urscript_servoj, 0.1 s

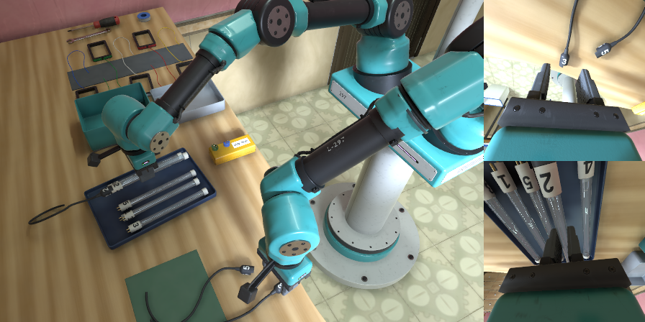R joints -11 72 45 -21 68 16, 834 -124 60, -1 1 -100, 7 -100 -1, 13. L joints -1 46 92 -29 45 29, 689 282 87, 0 0 -100, 12 -99 0, 46. Camera 907 518 811, -31 -57 -76, -87 49 0
servoj([-0.1849, 1.2620, 0.7931, -0.3624, 1.1823, 0.2755]) # right
rq_move(219) # right
servoj([-0.0149, 0.8041, 1.6102, -0.5013, 0.7934, 0.5014]) # left
rq_move(131) # left

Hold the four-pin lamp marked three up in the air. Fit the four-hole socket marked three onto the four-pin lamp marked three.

servoj([-0.1787, 1.2724, 0.8016, -0.3632, 1.1596, 0.2806]) # right
rq_move(255) # right
